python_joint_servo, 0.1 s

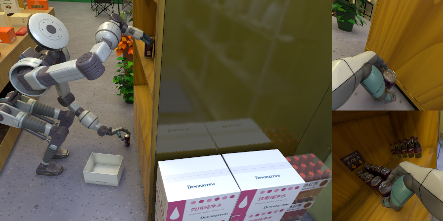R joints 155 26 -79 103 -127 99 -34, 849 32 1165, 68 44 -58, 53 -85 -2, 49, tips 21 23 153, 29 92 154, 5 93 154. L joints 37 15 -28 68 105 38 -3, 663 221 121, 76 -30 -58, -37 -93 -1, 82, tips 21 -7 153, 30 -109 155, 6 -110 155. Torso joints 171. Base. Camera 804 -1531 1657, 11 82 -56, 99 -8 7
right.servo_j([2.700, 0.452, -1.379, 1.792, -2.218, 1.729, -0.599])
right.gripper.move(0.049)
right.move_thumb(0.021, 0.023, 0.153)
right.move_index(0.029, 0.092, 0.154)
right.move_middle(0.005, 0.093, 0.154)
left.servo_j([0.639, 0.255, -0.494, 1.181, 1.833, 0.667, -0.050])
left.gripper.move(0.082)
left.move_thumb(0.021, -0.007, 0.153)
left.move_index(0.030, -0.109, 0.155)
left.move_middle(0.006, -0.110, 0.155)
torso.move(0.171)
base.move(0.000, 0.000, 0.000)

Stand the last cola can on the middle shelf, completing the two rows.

right.gripper.move(0.034)
right.move_thumb(0.022, 0.037, 0.151)
right.move_index(0.029, 0.083, 0.153)
right.move_middle(0.005, 0.087, 0.153)
left.servo_j([0.636, 0.256, -0.493, 1.190, 1.838, 0.669, -0.058])
left.gripper.move(0.076)
left.move_thumb(0.022, -0.013, 0.153)
left.move_index(0.030, -0.106, 0.155)
left.move_middle(0.006, -0.106, 0.155)
